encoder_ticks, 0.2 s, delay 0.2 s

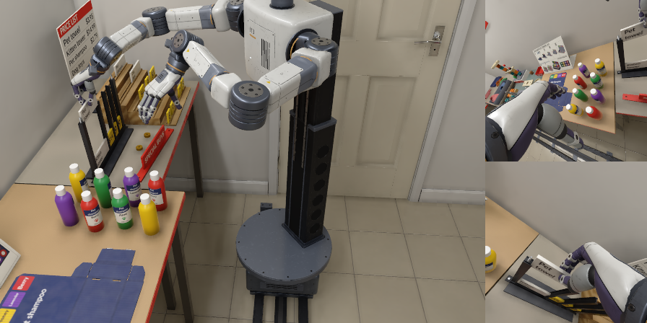R joints 77 48 -78 91 43 -85 80, 658 -325 1068, 4 -2 -100, 80 -60 5, 2, tips 15 37 124, 23 54 126, 7 54 125, -10 40 60, -21 38 55. L joints 90 24 -81 116 56 -98 87, 502 12 1148, 0 0 -100, -100 0 0, 96, tips 15 12 123, 21 -106 124, 4 -106 125, -13 -107 122, -28 -104 102. Torso joints 792. Base. Camera 884 1160 1855, -40 -69 -61, -86 52 -2
2928,2599,1165,3085,2534,1084,2954,2,15,37,124,23,54,126,7,54,125,-10,40,60,-21,38,55,3070,2319,1130,3363,2691,934,3033,96,15,12,123,21,-106,124,4,-106,125,-13,-107,122,-28,-104,102,792,0,0,2048

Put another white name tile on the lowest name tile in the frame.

2879,2594,1139,3070,2496,1137,2990,0,18,59,115,21,41,121,5,44,120,-10,40,61,-20,38,54,3071,2320,1131,3363,2692,932,3032,96,15,12,123,21,-106,124,4,-106,125,-13,-107,122,-28,-104,102,791,0,0,2048
